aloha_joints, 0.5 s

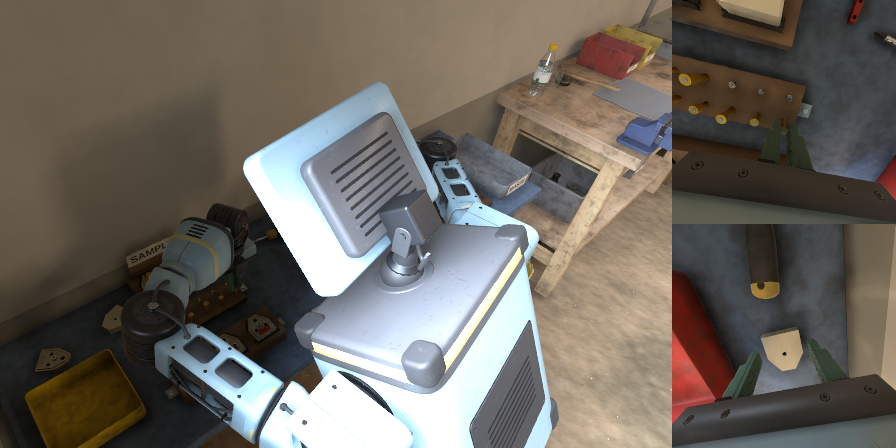R joints 117 52 -94 84 90 -86 -47, 571 -360 42, 0 0 -100, 98 -19 0, 64. L joints 123 12 -99 83 -85 83 -120, 528 13 57, 0 0 -100, -19 -98 0, 10. Torso joints 389. Base. Camera -72 498 973, 40 -61 -68, -79 -61 7
[2.141, 0.204, -1.723, 1.446, -1.478, 1.448, -2.102, 0.09, 2.046, 0.911, -1.633, 1.467, 1.569, -1.494, -0.822, 0.59, 0.389, 0.000, 0.000, 0.000]

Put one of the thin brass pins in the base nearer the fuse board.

[2.228, 0.333, -1.664, 1.732, -1.421, 1.511, -1.946, 0.00, 2.046, 0.911, -1.634, 1.467, 1.569, -1.494, -0.822, 0.59, 0.389, 0.000, 0.000, 0.000]
